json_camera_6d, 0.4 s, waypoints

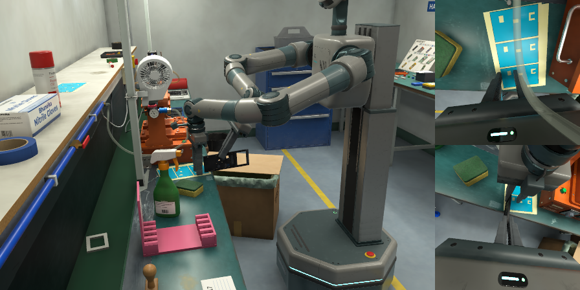R 19 37 1564, -47 83 28, -25 -43 87, 5. L -79 101 1584, 2 94 34, -32 -32 89, 34. Base. Camera 632, -3 -94 -33
{"right": {"position": [0.019, 0.037, 1.564], "rotation": [-0.845, -0.341, -0.411, -0.246, -0.435, 0.866], "gripper": 0.005}, "left": {"position": [-0.079, 0.101, 1.584], "rotation": [-0.948, 0.130, -0.291, -0.318, -0.319, 0.893], "gripper": 0.034}, "base": [0.000, 0.000, 0.000]}

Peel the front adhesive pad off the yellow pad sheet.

{"right": {"position": [0.019, 0.037, 1.565], "rotation": [-0.846, -0.340, -0.411, -0.247, -0.434, 0.866], "gripper": 0.000}, "left": {"position": [-0.079, 0.108, 1.586], "rotation": [-0.947, 0.138, -0.292, -0.321, -0.308, 0.896], "gripper": 0.034}, "base": [0.000, 0.000, 0.000]}
